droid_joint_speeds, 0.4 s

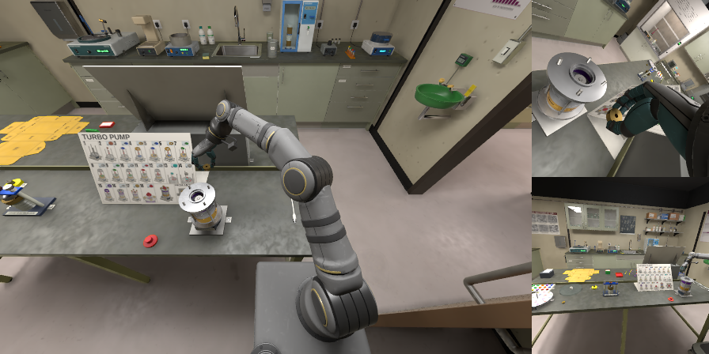R joints -15 47 34 53 14 71 -74, 458 374 221, -1 5 -100, -30 95 5, 20, tips 13 22 104, 20 55 105, 5 55 105. Torso joints 570. Base. Head 0 50. Camera 17 160 687, 64 0 -77, 0 -100 0

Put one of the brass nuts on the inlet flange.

[-0.23, -0.02, 0.08, 0.03, -0.04, 0.01, 0.00, 0.93, 0.000, 0.002, 0.000, 0.000, -0.001, 0.000, 0.001, 0.000, 0.000, 0.000, 0.000, 0.000, 0.000, 0.00, 0.00]
